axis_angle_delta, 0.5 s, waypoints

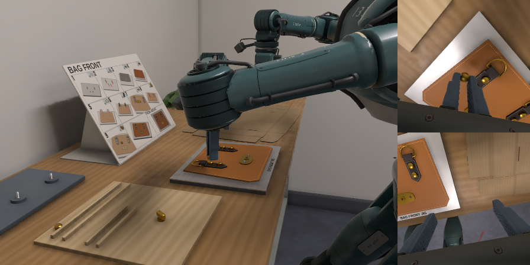R 338 -270 167, 0 0 -100, 0 -100 0, 92. L 417 21 68, 0 1 -100, 52 -86 -1, 13. Base. Camera 188 841 371, 29 -91 -28, -95 -30 -1

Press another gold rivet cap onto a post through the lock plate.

right position: 0.0 0.0 0.0
left position: -5.5 -10.8 -0.1; rotation: -0.01 -0.01 1.00 11.1; gripper: 0.0
base: 0.0 0.0 0.0
